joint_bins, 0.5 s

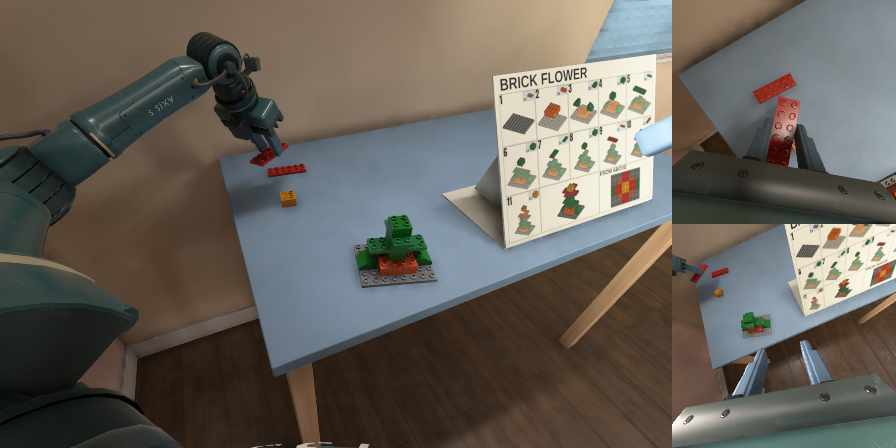R joints 120 45 -80 113 -77 79 35, 427 -88 312, 45 38 -81, 63 -77 -1, 46. L joints 68 65 -51 85 -109 82 17, 565 450 111, 45 1 -89, 4 -100 1, 31. Torso joints 255. Base. Head 29 40. Camera 104 41 412, 67 36 -65, 48 -88 0

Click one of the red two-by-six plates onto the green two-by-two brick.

128 128 128 128 128 128 128 107 127 122 131 173 146 137 116 1 128 128 128 128 128 128
